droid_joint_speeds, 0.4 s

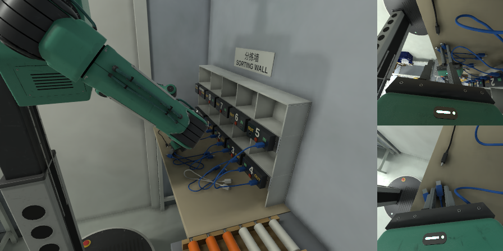R joints 49 2 -97 61 90 -44 -65, 449 170 16, -24 52 -82, 91 41 0, 21. L joints 11 40 -23 93 82 -88 90, 458 261 131, -21 -63 -75, 95 -31 -1, 38. Torso joints 862. Base. Camera 191 -742 605, 32 85 -42, 94 -35 1

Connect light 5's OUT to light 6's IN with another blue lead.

[-0.01, -0.01, 0.02, -0.03, 0.02, 0.00, -0.04, 1.00, 0.00, 0.00, 0.00, 0.00, 0.00, 0.00, 0.00, 0.66, -0.001, 0.000, 0.000, 0.000]
